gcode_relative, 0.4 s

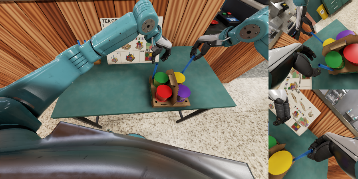R 587 -221 218, 1 3 -100, 96 29 2, 6, tips 15 35 125, 24 57 126, 6 55 125. L 534 -38 212, 4 5 -100, -61 79 1, 42, tips 15 -18 124, 24 -75 125, 7 -75 125. Base. Camera 147 13 533, 50 10 -86, 20 -98 0

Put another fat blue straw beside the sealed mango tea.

T1 G91 G1 X-11.8 Y7.1 Z-5.4 A-1.8 B-3.3 C0.1 S3.5
